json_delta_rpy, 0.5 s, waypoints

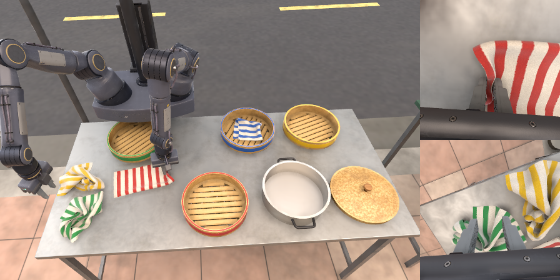R 520 -339 880, -1 0 -100, -96 28 1, 36. L 383 87 754, 1 -5 -100, 16 -99 5, 11. Base. Camera 1113 254 1796, -65 3 -76, 7 100 -2

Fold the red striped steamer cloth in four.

{"right": {"position": {"x": 0.2, "y": -0.3, "z": -0.1}, "grip": 0.34}, "left": {"position": {"x": 0.2, "y": -5.6, "z": -1.6}, "rotation": {"roll": 0.1, "pitch": 0.1, "yaw": 0.0}, "grip": 0.05}, "base": {"forward": 0.2, "left": -0.3, "turn_left": 0.0}}
